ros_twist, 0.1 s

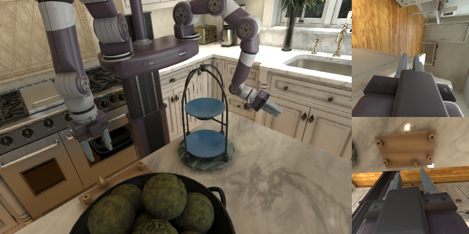R 306 -423 191, -1 2 -100, 10 -99 -2, 52. L 484 343 61, 85 30 -44, 49 -12 86, 18. Base. Camera 863 -527 587, -69 51 -51, 63 77 -10

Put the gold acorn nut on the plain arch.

right_twist: {linear: {x: -0.066, y: -0.054, z: -0.200}, angular: {x: 0.00, y: -0.02, z: 0.69}}
right_gripper: {position: 0.052}
left_twist: {linear: {x: 0.000, y: 0.000, z: 0.000}, angular: {x: 0.00, y: 0.00, z: 0.00}}
left_gripper: {position: 0.018}
cmd_vel: {linear: {x: 0.000, y: 0.000}, angular: {z: 0.00}}
